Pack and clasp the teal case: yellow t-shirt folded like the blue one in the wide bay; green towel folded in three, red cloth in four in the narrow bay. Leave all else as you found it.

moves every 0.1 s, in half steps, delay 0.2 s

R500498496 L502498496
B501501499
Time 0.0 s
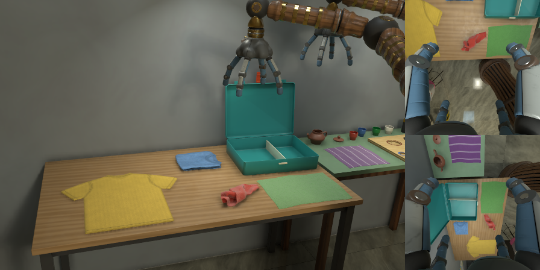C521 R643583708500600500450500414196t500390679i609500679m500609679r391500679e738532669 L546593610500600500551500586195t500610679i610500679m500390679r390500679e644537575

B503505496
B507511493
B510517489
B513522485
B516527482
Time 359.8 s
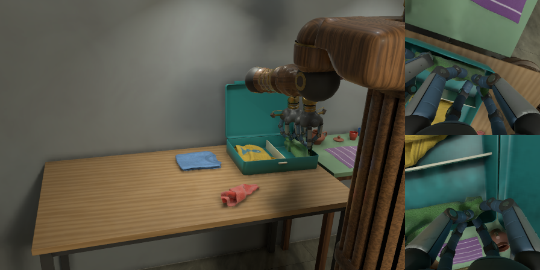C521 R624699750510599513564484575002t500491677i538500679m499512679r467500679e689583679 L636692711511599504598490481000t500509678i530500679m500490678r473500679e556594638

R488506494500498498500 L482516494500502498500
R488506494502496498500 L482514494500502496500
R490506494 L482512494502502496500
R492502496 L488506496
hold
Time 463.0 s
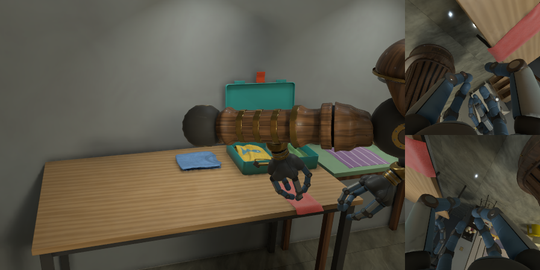C521 R634694554430571492498487401052t500448679i512500679m500520679r463500679e782612551 L588684570539591512471500596052t500552679i512500679m500480679r463500679e501587482

R472476481501492528500e505528476
R472474485503496528500e503530476
R474472493505500528500e503530476
R474470501507502528500e503532474
R476470509509504528500e501534472
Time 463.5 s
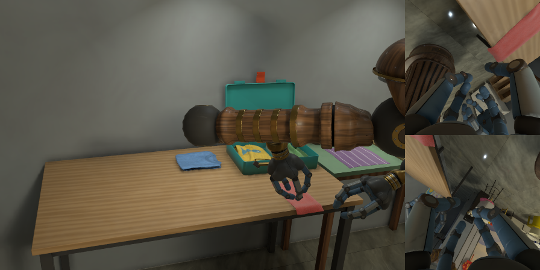C521 R626687548416552488508489401052t500448679i512500679m500520679r463500679e785621543 L588684570539591512471500596052t500552679i512500679m500480679r463500679e501587482

R480470513509508526500e501534472
R483472520511512524500e501536468
R485474528513516522500e499538466
R489478534513518520500e497542462
R495482538514520518500e497542460
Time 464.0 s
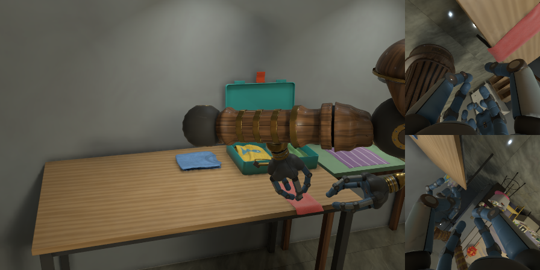C521 R619678554404529500500501400052t500448679i512500679m500520679r463500679e785629536 L588684570539591512471500596052t500552679i512500679m500480679r463500679e501587482

R499488540516522514500e495540462
R503494544516524510500e493538462
R507498546514524506500e491538464
R511504546514526504500
R515512548514528500500e489534466
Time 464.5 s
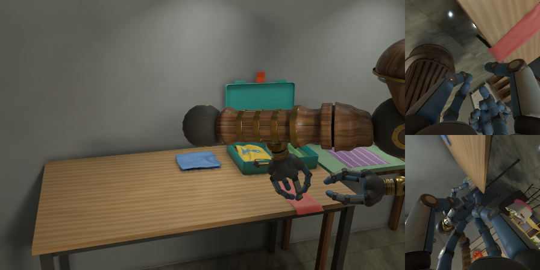C521 R619675567404515522480513403052t500448679i512500679m500520679r463500679e785639526 L588684570539591512471500596052t500552679i512500679m500480679r463500679e501587482

R519516545512526496500e489526474
R521522541510524492500e489526474
R521526539508524490500e487528474
R521530535506522488500e487526476
R521534529504520486500e487524478
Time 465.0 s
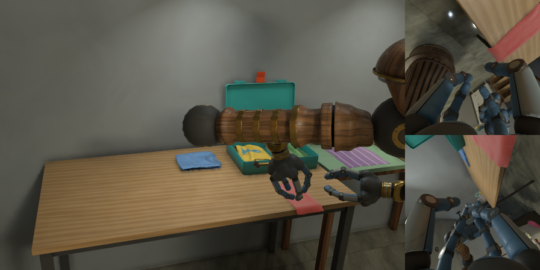C521 R623680580411515544460523411052t500448679i512500679m500520679r463500679e782647517 L588684570539591512471500596052t500552679i512500679m500480679r463500679e501587482

R523538523504520484500e487522480
R522540519502518484500e485520480
R522540515500514484500e484520482
R520538511498512482500e486518482
R518538506498510482500e484516486
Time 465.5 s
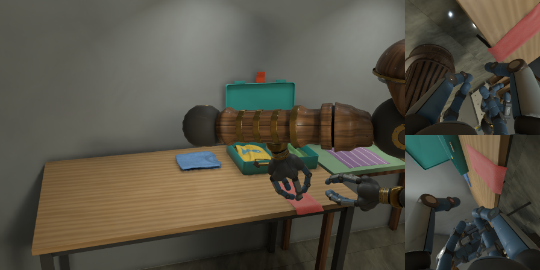C521 R629690588423524559449533420052t500448679i512500679m500520679r463500679e779654509 L588684570539591512471500596052t500552679i512500679m500480679r463500679e501587482

R516538502498508482500e484516486
R516538500496508484500e486516488
R514536498496506484500e486514490
R512534494496504484500e486512490
R510530492494502486500e488510492
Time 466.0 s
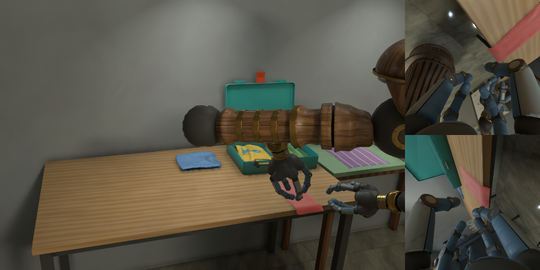C521 R634702590433537565448540424052t500448679i512500679m500520679r463500679e776658504 L588684570539591512471500596052t500552679i512500679m500480679r463500679e501587482

R508526492494502488500e488510494
R508524494496502490500e488508496
R506520492498500490500e490506496
R504516492496500492500e492506496
R504514492496500494500e492506498
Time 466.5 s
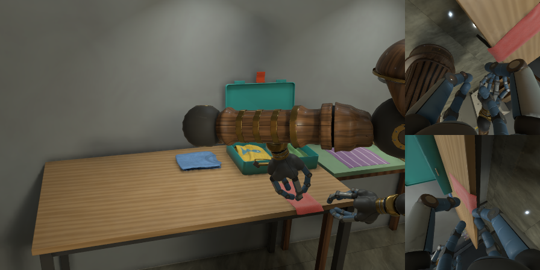C521 R637710588440547564452543423052t500448679i512500679m500520679r463500679e773661501 L588684570539591512471500596052t500552679i512500679m500480679r463500679e501587482

R504512494498500494500e494504500
R502508496e494502502
R502504496498498498500e496502502
Re498502502
R502498498500500500500
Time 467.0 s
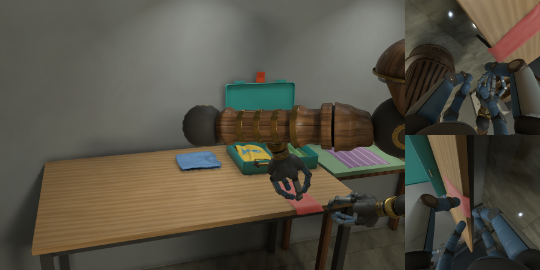C521 R638714587442552563455544422052t500448679i512500679m500520679r463500679e772662499 L588684570539591512471500596052t500552679i512500679m500480679r463500679e501587482

hold
hold
hold
hold
R502498500
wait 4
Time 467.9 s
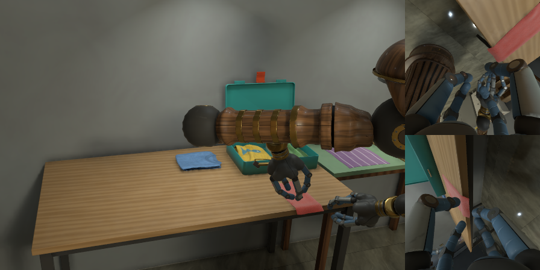C521 R638714587442552563455544422052t500448679i512500679m500520679r463500679e772662499 L588684570539591512471500596052t500552679i512500679m500480679r463500679e501587482

L506500496500500498500
L514502494502502494500
L520504491504504488500e500516492
L528504489504504484500e500520490
L534506489506506482500e500528486
L540506487509506478500e501538480
L542502489511504474500e499540474
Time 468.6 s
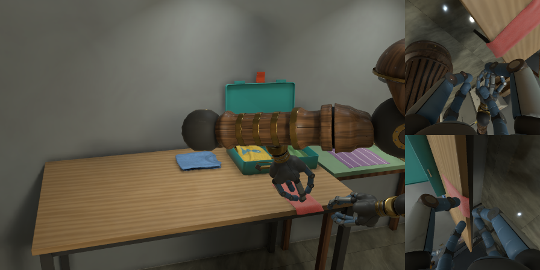C521 R638714587442552563455544422052t500448679i512500679m500520679r463500679e772662499 L594685568548587513474500596052t500552679i512500679m500480679r463500679e501592479

L546500491513502472500e501544472
L548496495517502470500e503550468
L548494499521498469500e505554464
L546490503523494469500e507556462
L540486509525492471500e509560458
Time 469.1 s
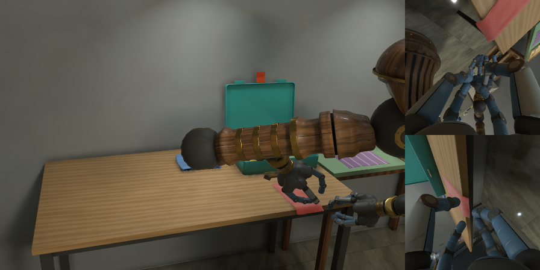C521 R638714587442552563455544422052t500448679i512500679m500520679r463500679e772662499 L607684567568570522476493597052t500552679i513500679m500480679r463500679e501603470

L534486515527488471500e513564456
L525486521527482473500e515566452
L517488522527476477500e519568451
L509490526527472481500e523568451
L497494528524470487500e529568451
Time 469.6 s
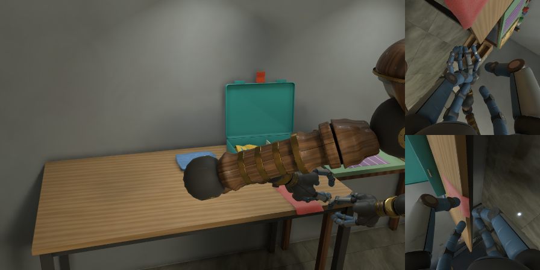C521 R638714587442552563455544422052t500448679i512500679m500520679r463500679e772662499 L616680573579542544461478590052t500552679i513500679m500480679r463500679e505619459

L489502530522468491500e533568453
L483510528520464495500e535564455
L477518523514462498500
L473526519510464502500e539558459
L474534515506466506500e543558463
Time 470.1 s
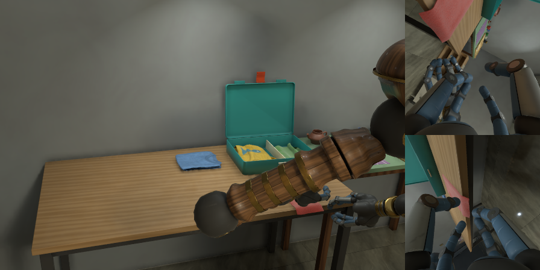C521 R638714587442552563455544422052t500448679i512500679m500520679r463500679e772662499 L612681582561522576432466565052t500552679i513500679m500480679r463500679e513635446

L476542507500466508500e543552467
L478546501494468510500e543546471
L482548496492472512500e541542475
L488550490488478514500e539538479
L492550486486482514500e538536483
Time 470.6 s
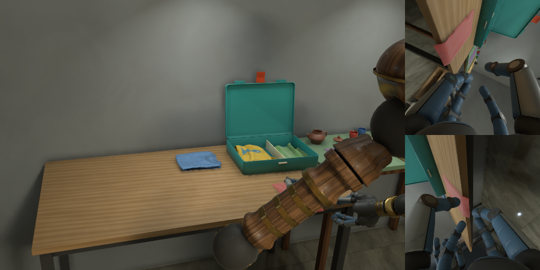C521 R638714587442552563455544422052t500448679i512500679m500520679r463500679e772662499 L604693585534527590419460543052t500552679i513500679m500480679r463500679e525649437

L496548484486484514500e536532487
L500544482486486512500e534528489
L507542480484490510500e532522493
L506536482484494508500e528520495
L506530482486496508500e522516497
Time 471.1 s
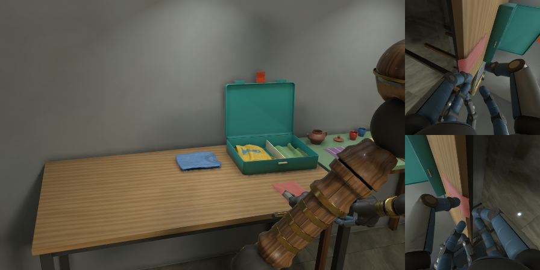C521 R638714587442552563455544422052t500448679i512500679m500520679r463500679e772662499 L603706581519541589418457537052t500552679i513500679m500480679r463500679e535658432

L508524484490498506500e518514498
L508518488492498506500e514510498
L506512490494498504500e512508502
L504506494e506504502
Le500500502
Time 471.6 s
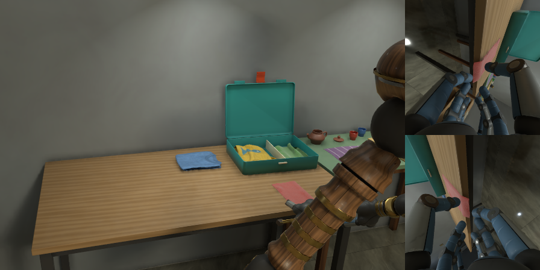C521 R638714587442552563455544422052t500448679i512500679m500520679r463500679e772662499 L604714577514551585419456539052t500552679i513500679m500480679r463500679e540661430

hold
hold
L500498498
Lt500515500i502500500m500505500r495500500
Lt500520500
hold
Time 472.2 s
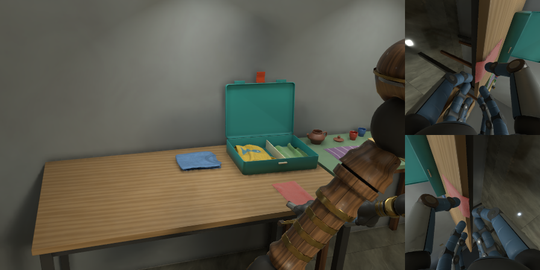C521 R638714587442552563455544422052t500448679i512500679m500520679r463500679e772662499 L605714577514552585419456540059t500560679i513500679m500482680r461500679e540662430

hold
hold
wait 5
Rt500480500i503500500m500495500r495500500
hold
hold
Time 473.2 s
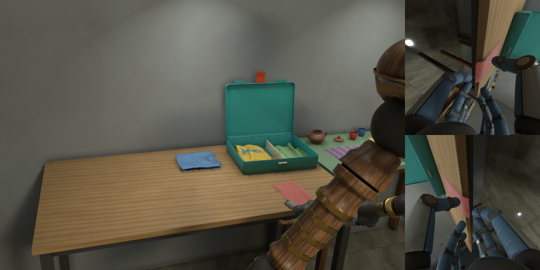C521 R638714587442552563455544422056t500444679i512500678m500519679r462500679e772662499 L605714577514552585419456540067t500572679i514500679m500485679r458500679e540661430

hold
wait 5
R498502500 L500500500
R496504502 L502504502
R496504502502500500500 L502506504
R494506504 L502506506
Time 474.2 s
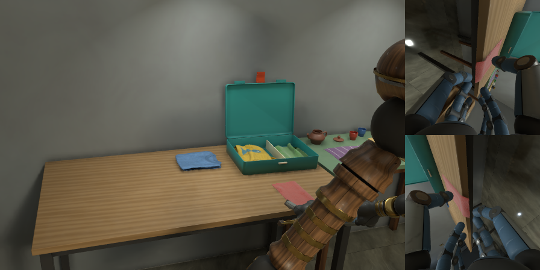C521 R637715587442552563455544422067t500428679i515500679m500515679r458500679e771662500 L605714577513552585419456540067t500572679i514500679m500485679r458500679e541662431

R492508504502500502500 L504508508502502500500
R492510506 L506510510
R492512508502500500500 L504510510504500502500
R490510508504500500500 L504510512
R490510508 L504512512502500500500e520512505
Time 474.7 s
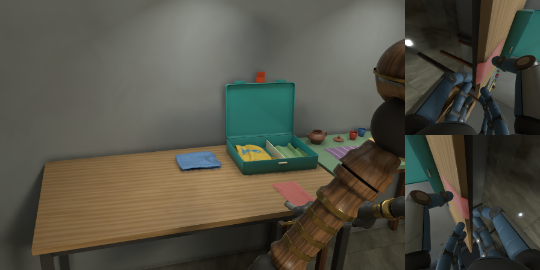C521 R635717589441551563455544423067t500428679i515500679m500515679r458500679e768664499 L605717580514551585420456540067t500572679i514500679m500485679r458500679e543663432

R490510510502498502500 L504510514502500500500
R488510510502498502500 L502508514504500500500
R490508512 L502508514
R490506510504500500500 L502508514502500500500
R492506512504500502500 L502506514504500500500
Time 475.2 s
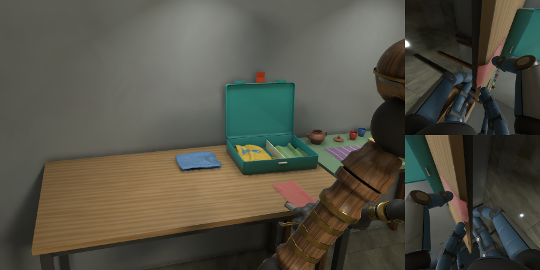C521 R632720592440549564455546423067t500428679i515500679m500515679r458500679e764666500 L606720584514548586420454539067t500572679i514500679m500485679r458500679e547666434

R492504512 L502504514
R492504512502500500500 L500504514502500500500
R490504512 L502504516502502500500
R490504514502500500500 L502504516
R490502514 L502502516
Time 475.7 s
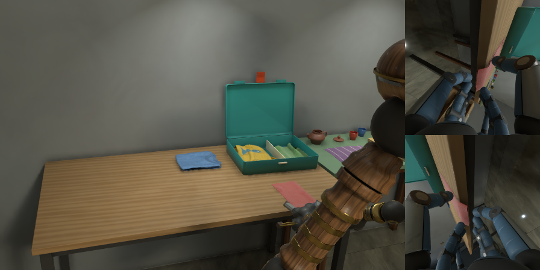C521 R629722596440547565455547424067t500428679i515500679m500515679r458500679e760667501 L606722589514546587420453538067t500572679i514500679m500485679r458500679e550667437

R492500514 L502500518
R492500514 L500500518
R490500514 L500500518
R490498516 L500498518
R492496516 L498496518
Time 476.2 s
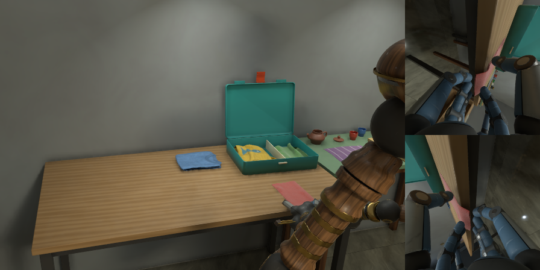C521 R627723601440546565455547424067t500428679i515500679m500515679r460498678e757668504 L606723594515546587420453538067t500572679i514500679m500485679r460502678e551667442

R494492512 L500492512
R496488506 L500488506
R498486500 L502486502e504502504
R498484498i498499500 L502484500i499502500e502502502
R498482498i495497499e500500502 L502482498i496504498e496498504
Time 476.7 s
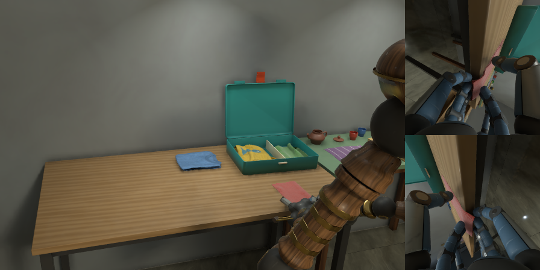C521 R626722605440546565455547424067t500428679i517501679m500515679r461498678e756667507 L605722598515546587420453538067t500572679i516498680m500485679r461502678e550667444

R498480498i490494496 L502480498i492508496e494496506
R498482498i486490493 L502482498i487511493e496496506
R498482496i484488492 L502482498i484511492e498496504
Ri484488492 Le500498504
hold
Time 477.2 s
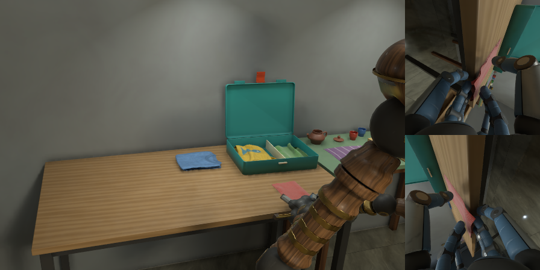C521 R625719605440547565455547424067t500428679i523505683m500515679r461497678e757667507 L605719598515547587420454538067t500572679i524495683m500485679r461503678e549666445

hold
Ri481488491
Li481513491
Lr506497501
hold
Lr505497501
